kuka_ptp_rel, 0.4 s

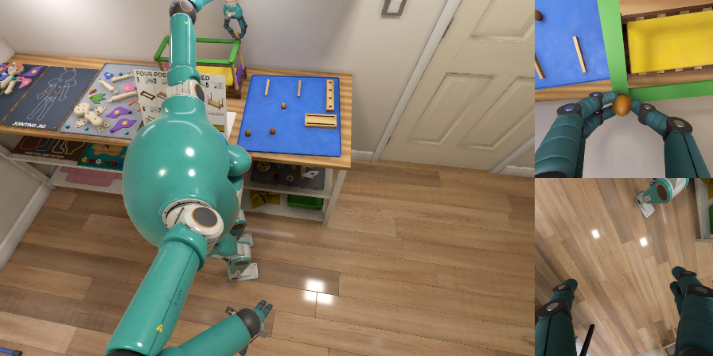R joints 65 134 -113 144 69 -36 -22, 112 -455 64, 1 1 -100, 64 77 1, 126, tips 0 -75 146, 12 74 147, -12 74 147. L joints 27 113 -47 50 -53 84 104, 248 777 248, 1 -1 -100, -88 48 -1, 16, tips 0 16 144, 12 -16 146, -12 -17 146. Torso joints 472. Base. Camera 195 -501 1024, 5 51 -86, 98 -19 -5

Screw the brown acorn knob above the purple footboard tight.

L: PTP_REL {A1 0.40, A2 -0.82, A3 0.70, A4 -1.11, A5 -1.00, A6 0.56, A7 -48.71}
L: GRIP(1.5)
L: SET_thumb({thumb_x 0.0, thumb_y 5.5, thumb_z 3.7})
L: SET_index({index_x 0.0, index_y -3.4, index_z 2.4})
L: SET_middle({middle_x 0.0, middle_y -3.5, middle_z 2.7})
